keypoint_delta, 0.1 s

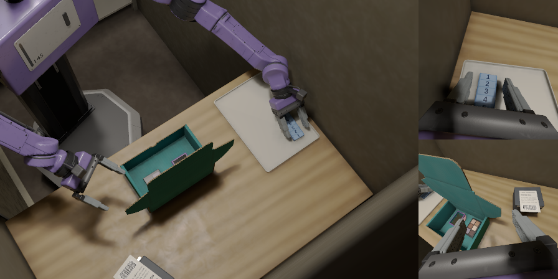R -211 1288 336, 74 61 -28, -35 0 -94, 94. L 334 1492 596, 39 64 -66, -86 -1 -52, 62. Base. Camera 1527, 3 94 35, 100 -4 0

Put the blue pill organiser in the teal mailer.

R500500501 L501512496506499502498499499 B500500500
